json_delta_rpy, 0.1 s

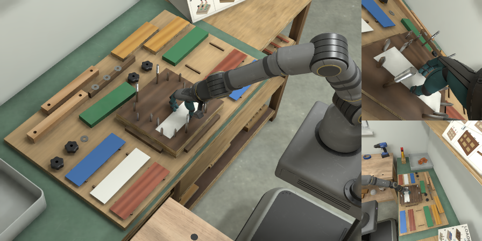R 500 182 66, 0 -2 -100, 100 -9 0, 40, tips 13 13 105, 18 65 105, 4 67 105. Base. Camera 9 1121 1326, 29 -56 -78, -85 -53 6

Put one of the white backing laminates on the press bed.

{"arm": {"position": {"x": -0.3, "y": 0.4, "z": 6.5}, "grip": 0.55, "thumb": {"thumb_x": 0.0, "thumb_y": -2.0, "thumb_z": 0.0}, "index": {"index_x": 0.0, "index_y": 1.5, "index_z": 0.0}, "middle": {"middle_x": 0.0, "middle_y": 1.0, "middle_z": 0.5}}}
